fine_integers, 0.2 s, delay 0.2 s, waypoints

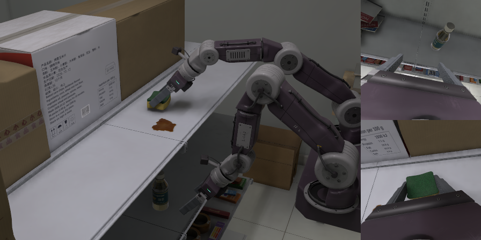R 699 3 1353, 70 10 -71, 15 -99 0, 80. L 486 184 1093, 63 0 -78, -1 -100 0, 110. Camera 46 1231 1973, 37 -81 -45, -91 -42 0
69878,298,135277,-28470,-2199,-11714,8030,48586,18370,109336,29609,-137,10439,11000

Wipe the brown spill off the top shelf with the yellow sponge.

66962,6645,134277,-27641,-4324,-11494,7889,48579,18370,109354,29514,-284,10470,11000
